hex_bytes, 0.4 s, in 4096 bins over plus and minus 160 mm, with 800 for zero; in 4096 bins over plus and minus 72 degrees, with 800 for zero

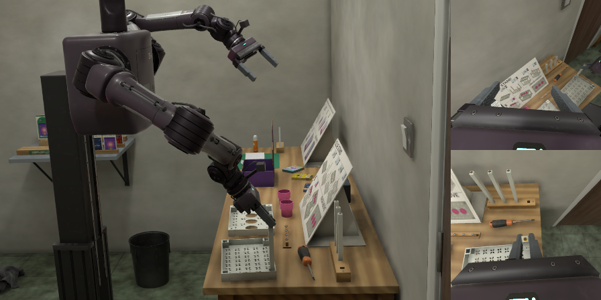R 98 613 1648, 62 78 0, 0 0 -100, 13. L 118 229 2074, 65 67 -36, -67 29 -68, 110. Base. Camera 787, -1 23 97, 100 5 0

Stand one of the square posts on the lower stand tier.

76E80D8BC8067F57FBFFF800800800800800800000800800800
